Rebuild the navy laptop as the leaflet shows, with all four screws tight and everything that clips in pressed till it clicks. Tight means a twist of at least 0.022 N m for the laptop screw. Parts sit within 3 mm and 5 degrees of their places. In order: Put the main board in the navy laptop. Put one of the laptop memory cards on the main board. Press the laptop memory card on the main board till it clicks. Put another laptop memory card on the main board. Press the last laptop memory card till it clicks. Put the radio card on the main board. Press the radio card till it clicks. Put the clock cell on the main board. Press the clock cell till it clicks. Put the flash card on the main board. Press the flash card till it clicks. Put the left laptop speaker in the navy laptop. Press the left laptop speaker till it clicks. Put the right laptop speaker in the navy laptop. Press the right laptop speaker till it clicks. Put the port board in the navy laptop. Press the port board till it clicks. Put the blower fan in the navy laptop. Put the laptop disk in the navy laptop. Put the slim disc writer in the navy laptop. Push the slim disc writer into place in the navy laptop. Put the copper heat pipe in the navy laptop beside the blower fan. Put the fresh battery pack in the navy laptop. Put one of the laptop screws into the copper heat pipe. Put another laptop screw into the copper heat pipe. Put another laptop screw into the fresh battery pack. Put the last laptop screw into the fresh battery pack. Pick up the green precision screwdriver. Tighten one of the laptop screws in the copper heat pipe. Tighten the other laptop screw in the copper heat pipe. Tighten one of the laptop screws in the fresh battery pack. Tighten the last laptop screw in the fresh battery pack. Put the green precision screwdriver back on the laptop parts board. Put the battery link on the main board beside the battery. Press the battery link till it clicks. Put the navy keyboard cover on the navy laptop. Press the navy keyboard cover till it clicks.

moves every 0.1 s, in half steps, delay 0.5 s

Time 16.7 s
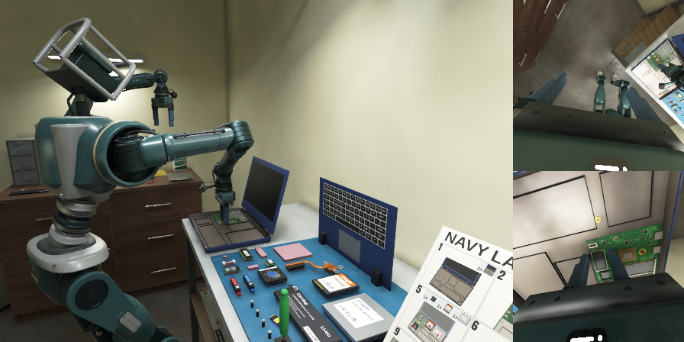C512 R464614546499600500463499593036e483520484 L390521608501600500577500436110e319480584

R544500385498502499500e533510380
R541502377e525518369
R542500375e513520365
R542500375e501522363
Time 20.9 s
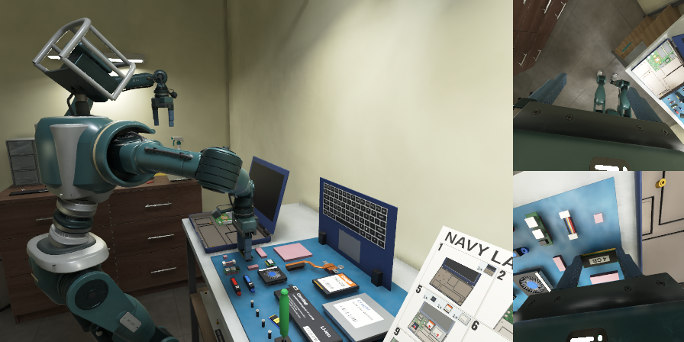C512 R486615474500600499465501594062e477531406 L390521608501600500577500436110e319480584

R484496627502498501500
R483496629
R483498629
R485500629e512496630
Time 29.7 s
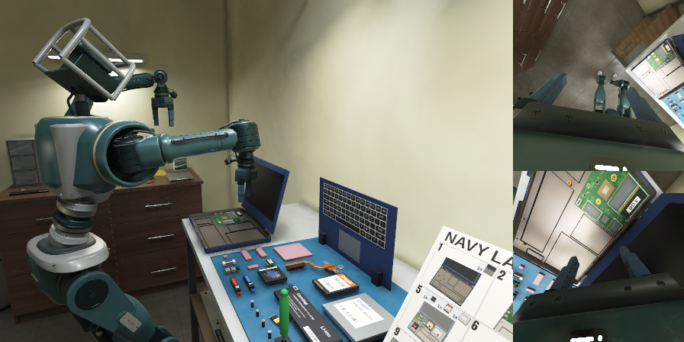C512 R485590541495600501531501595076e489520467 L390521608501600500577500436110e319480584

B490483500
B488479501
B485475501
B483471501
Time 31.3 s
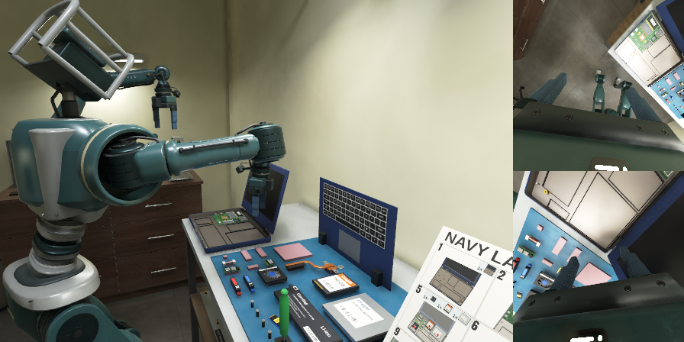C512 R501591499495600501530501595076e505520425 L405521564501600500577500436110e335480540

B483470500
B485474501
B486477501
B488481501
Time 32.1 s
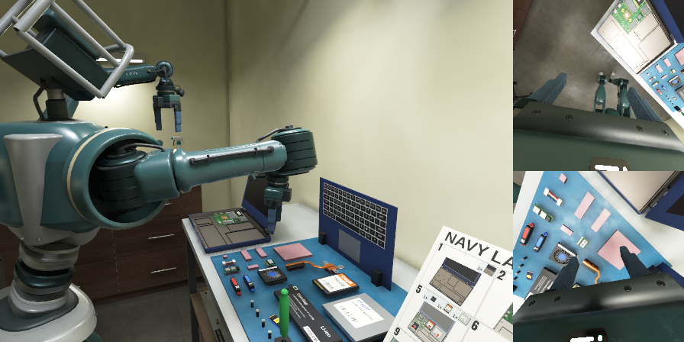C512 R512591470495600501529501596076e516520396 L415521535501600500577500437110e345480510

hold
hold
hold
hold
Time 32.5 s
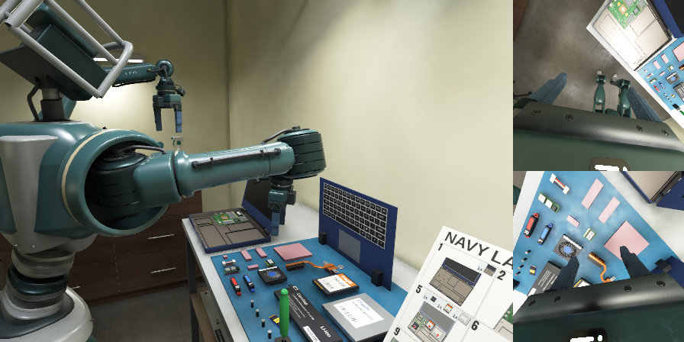C512 R514591464495600501529501596076e518520390 L418521530501600501577500437110e347480505

R510500489500510500500
R524500476502522501500
R545500456501540503500
R563500440503556504500
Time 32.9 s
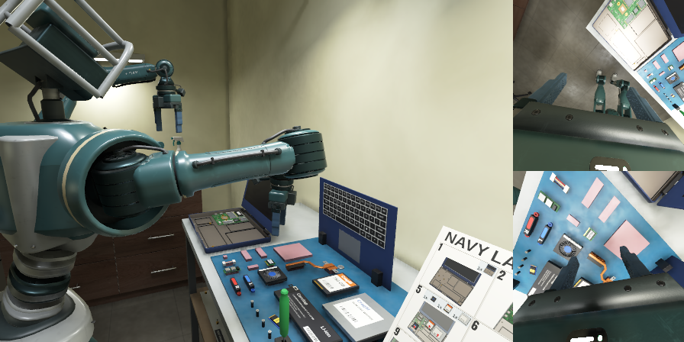C512 R514591464495600501529501596076e518520391 L417521530501600500577500437110e347480505

R574500430503566504500
R579500426503570504500
R580500424503570504500
R580500424504570502500e497504428
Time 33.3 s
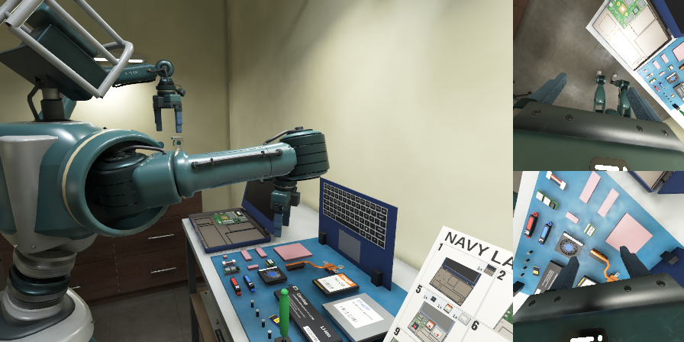C512 R519591460495600502544500590076e520520385 L417521530501600500577500437110e347480505

R582500425504572502500e494498438
R583500426504572502500
R584500429504570502500
R586500430504570500500
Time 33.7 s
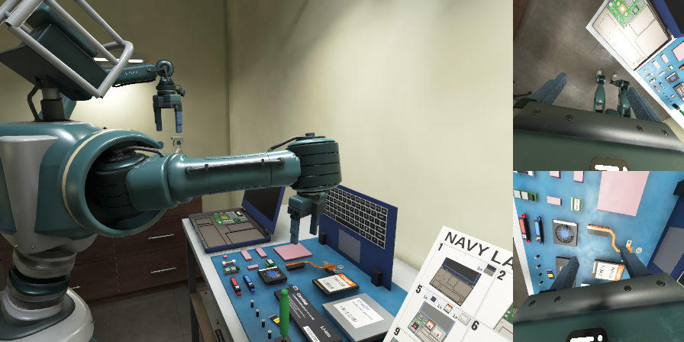C512 R534590445494600507581500558076e521522369 L418521530501600500577500437110e348480505

R591500432503566499500
R594500436503562499500
R598500441504560497500
R599500443504560497500
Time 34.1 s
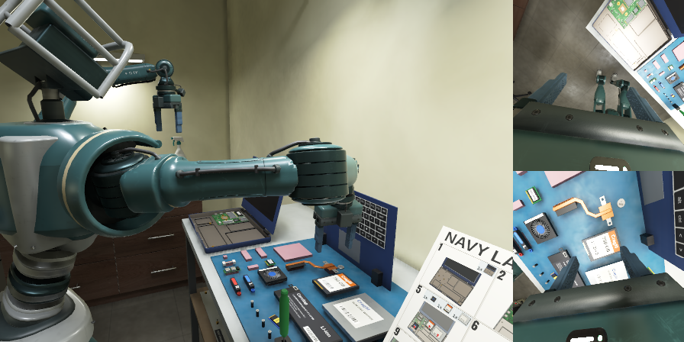C512 R552590429498599512599501510076e519523357 L417521530501600500577500437110e348481505

R598500445504556497500
R591500450502552496500
R570500464501540498500
R545500478501526498500
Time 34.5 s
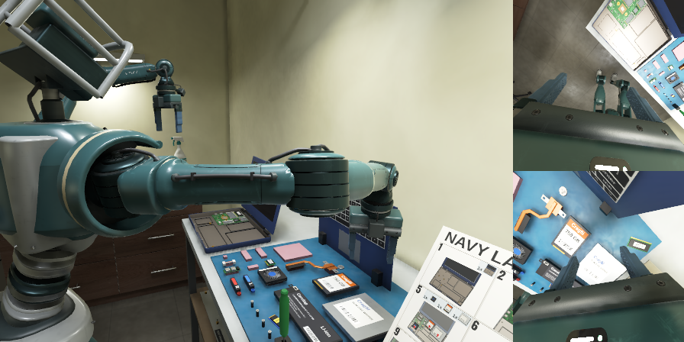C512 R571590416505599514593501464076e518524353 L418521530501600500577500437110e348481505

R521500490
R506500497
hold
hold
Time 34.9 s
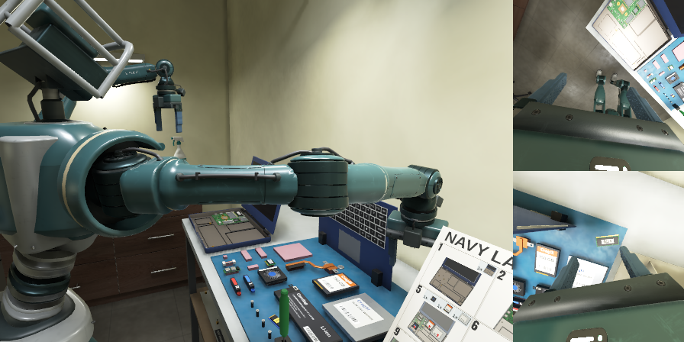C512 R590590405511599513574501433076e520526359 L418521530501600500577500437110e348481505

hold
Re499490502
hold
Re502480510
Re499474511
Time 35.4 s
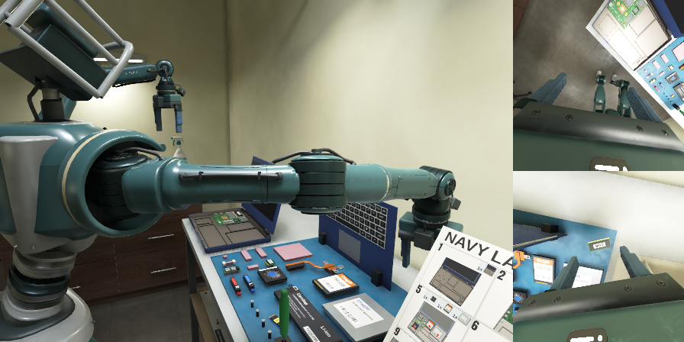C512 R592590404512598513571500429076e520526361 L418521530501600500577500437110e348481505

R502498501
Re499480511
Re499476515
Re499476515
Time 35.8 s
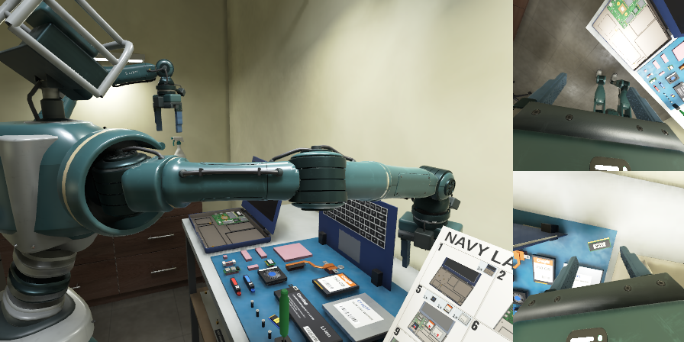C512 R592590404512598513571500429076e520524362 L418521530501600500577500437110e347480505

hold
Re498488508
hold
hold
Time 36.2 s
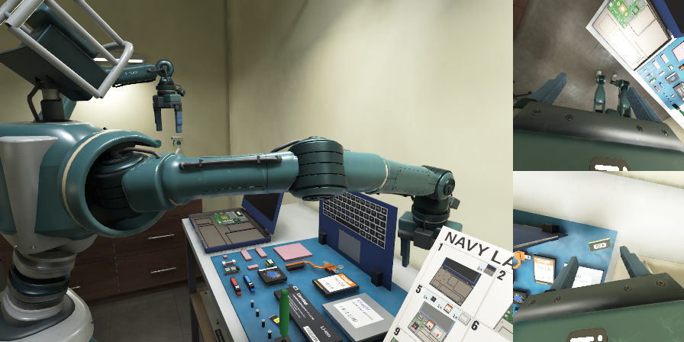C512 R592590404512598513571500429076e520519364 L418520530501600500577500437110e348480505

hold
hold
R500512500
R500526500
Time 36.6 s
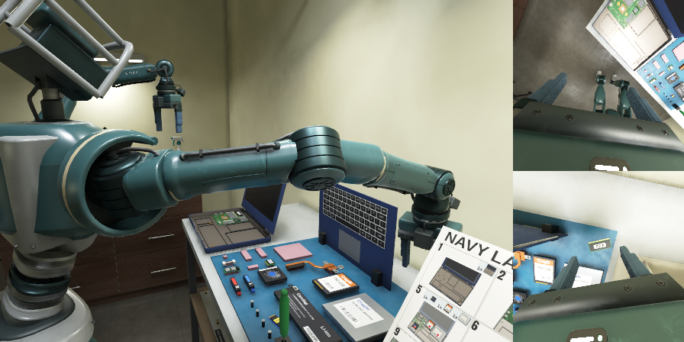C512 R592591404512598512571500429076e520517366 L418521530501600500577500437110e348481505

R500550500e503532499
R500570500e508552502
R501580498e503554506
R500576500e504552509
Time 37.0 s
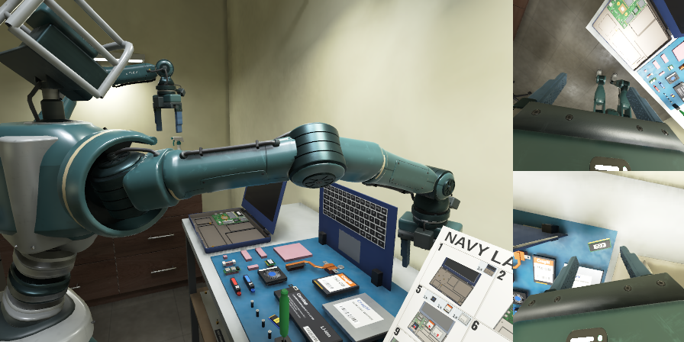C512 R592591404512598513571500429076e520517366 L417521530501600500577500437110e348481505

R500556500e500542509
R500536500e499526506
R500516500e502512505
R500506500e500506500
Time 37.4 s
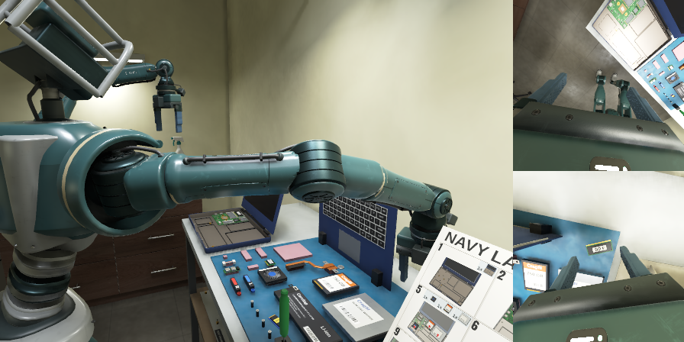C512 R592604404512599512571500429076e521526367 L418521530501600500577500437110e347480505

hold
R501500498500502500500
hold
hold
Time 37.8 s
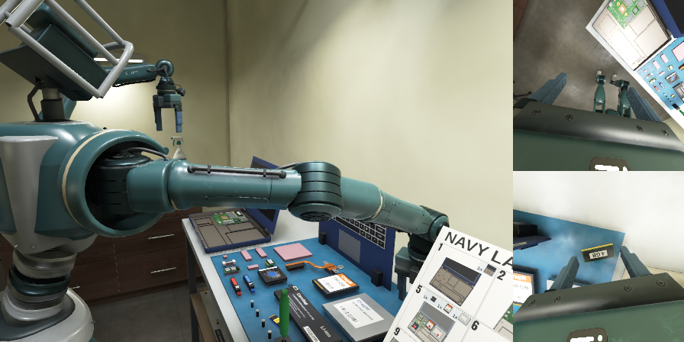C512 R592613404512598512571500429076e521532369 L418521530501600500577500437110e348481505

hold
hold
R500508504498498499500
R501516507
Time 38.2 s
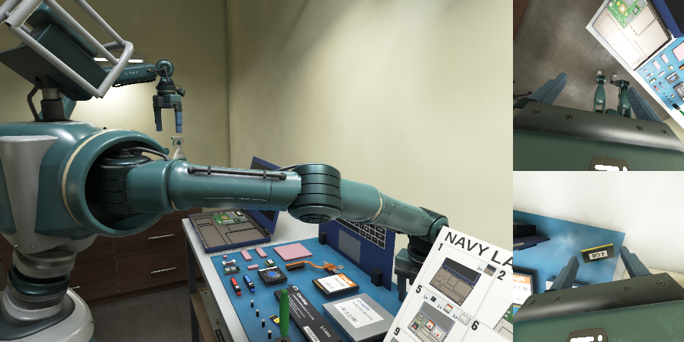C512 R592613404512598512570500429076e521532369 L417521530501600500577500437110e348480505

R501520507
R501520503
R500518500
R498514499
R500508500
hold
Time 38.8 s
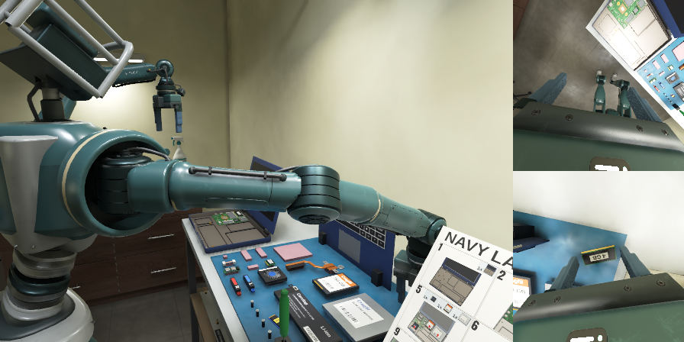C512 R592615405513599512571499429076e521534371 L418521530501600500577500437110e348480505

hold
hold
R500500500
R500498500498500499472
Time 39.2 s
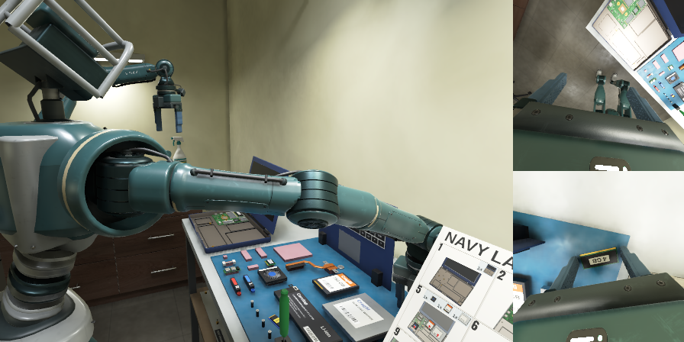C512 R592618405513598512571499429076e521536372 L417521530501600500577500437110e348480505

hold
R500498500500500500500
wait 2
R502500501
hold
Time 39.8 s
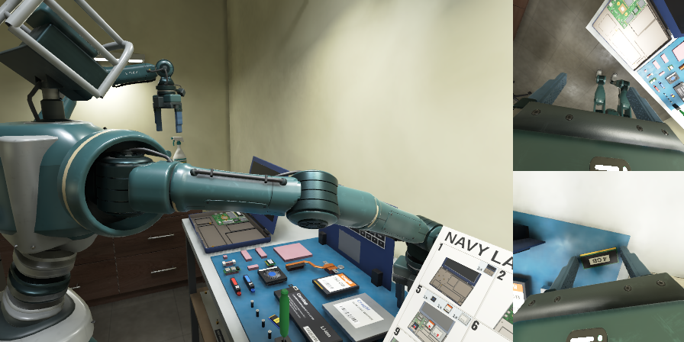C512 R592618405513599511571499430070e521536372 L418521530501600500577500437110e348480505

hold
hold
R500484500
R500464500e501484480
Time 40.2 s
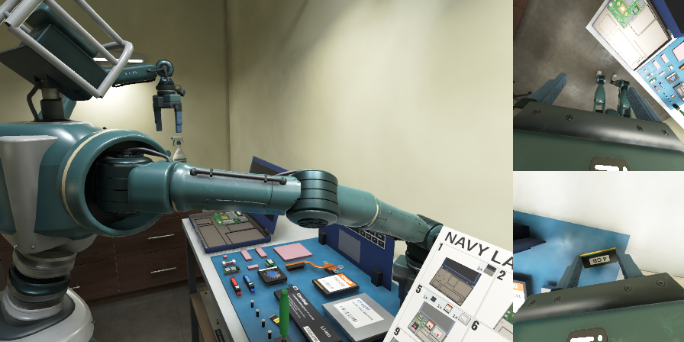C512 R592618405512599512571499429062e521536372 L417521530501600500577500437110e348480505

R500432500e501464471
R500408500
R497390501
R494386503
R486396511500498500500
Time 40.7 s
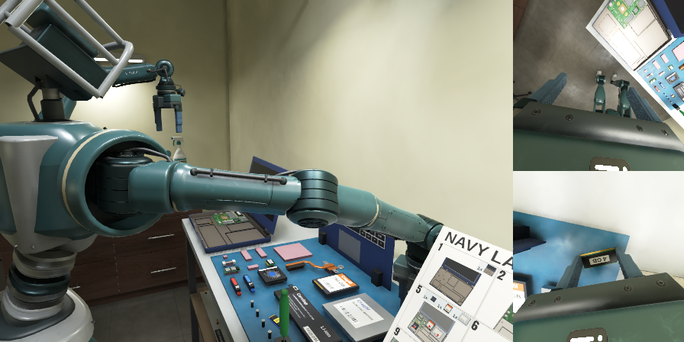C512 R593616405513599511571499430062e521534370 L418521530501600500577500437110e348480505

R474414520499492502500e494472477
R457440536499468502500
R444460548500444500500
R430478561500430500500
